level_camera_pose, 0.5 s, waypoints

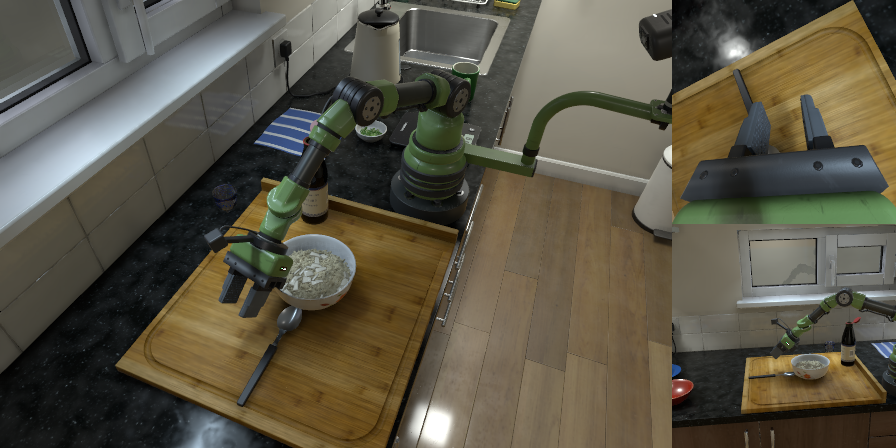R -160 651 507, -42 71 -56, -78 2 62, 37. Camera 756, 0 68 73, 100 0 0
R460663377458571444422502562037

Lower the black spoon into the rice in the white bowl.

R470663363471570435408500540037
